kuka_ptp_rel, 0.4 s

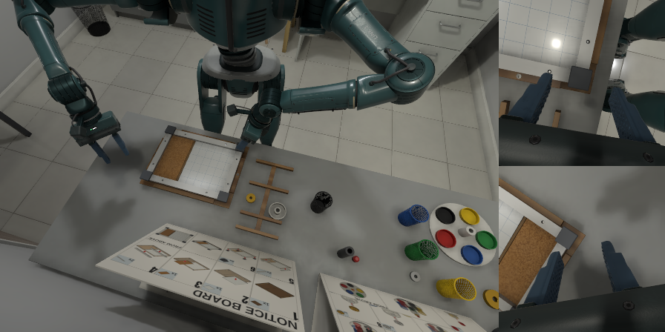R joints 79 84 -96 119 -101 51 2, 417 -327 151, 34 24 -91, 57 -82 0, 46. L joints 88 36 -118 128 -108 47 -6, 286 44 103, -7 -37 -93, -98 18 0, 67. Torso joints 435. Base. Camera 732 98 775, -45 -3 -89, -9 100 1

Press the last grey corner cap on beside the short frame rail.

R: PTP_REL {A1 0.02, A2 -0.02, A3 0.01, A4 -0.06, A5 0.07, A6 0.02, A7 -0.06}
L: PTP_REL {A1 10.49, A2 9.01, A3 2.36, A4 5.53, A5 14.33, A6 3.91, A7 -8.94}
L: GRIP(69.6)
